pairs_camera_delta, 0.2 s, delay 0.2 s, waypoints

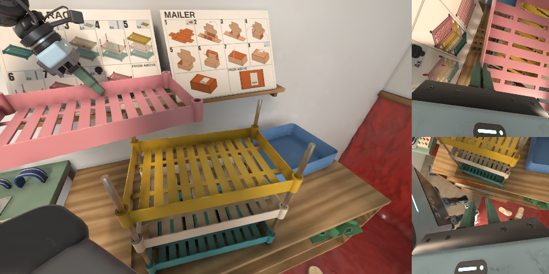R 227 123 133, -42 44 79, 68 -43 60, 24. L -286 -130 456, 43 57 70, 46 53 -71, 3. Base. Head 27 36. Camera 636, 0 -81 -59

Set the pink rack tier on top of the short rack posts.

R: position x=+0 y=+1 z=-1 rotation rx=+0.0 ry=+0.0 rz=+0.0 | L: position x=+80 y=+0 z=+0 rotation rx=-0.4 ry=+0.1 rz=-0.5 grip=-2 | base forward=+0 left=+0 turn_left=+0.0 | head pan=-0.1 tilt=+0.1
